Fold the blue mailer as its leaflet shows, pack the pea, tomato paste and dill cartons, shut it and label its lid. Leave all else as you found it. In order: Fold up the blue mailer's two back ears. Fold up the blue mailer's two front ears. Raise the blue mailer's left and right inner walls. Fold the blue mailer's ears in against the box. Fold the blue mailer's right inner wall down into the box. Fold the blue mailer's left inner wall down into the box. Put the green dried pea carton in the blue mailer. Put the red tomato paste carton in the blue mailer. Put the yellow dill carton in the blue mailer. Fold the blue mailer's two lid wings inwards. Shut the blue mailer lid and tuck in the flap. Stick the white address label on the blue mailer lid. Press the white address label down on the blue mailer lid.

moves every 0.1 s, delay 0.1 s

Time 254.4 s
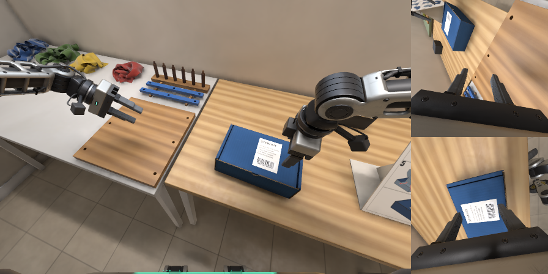C552 R557599315507598516460517410079e614519277 L443599350577564499436577502050e392527290 E500552

done
